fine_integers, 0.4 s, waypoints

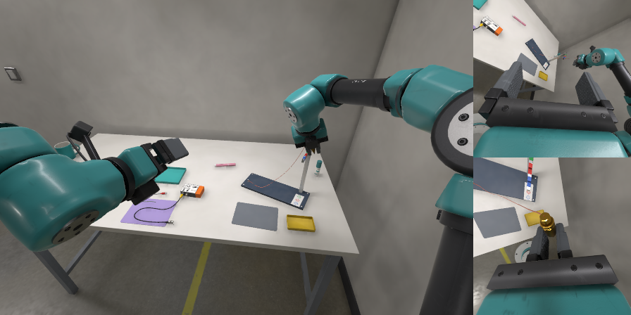R 611 -368 1165, 23 -45 -86, -32 -87 38, 17. L 424 70 1286, 83 -47 -31, -18 -74 64, 94. Camera 58 -16 1522, 83 -15 -54, -17 -98 0
61132,-36809,116500,26471,-3692,4109,1671,42391,6970,128626,20863,2343,12317,9400

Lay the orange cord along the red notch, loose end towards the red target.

65154,-42117,118005,25022,-8137,5788,32,42403,6983,128623,20864,2345,12317,9400
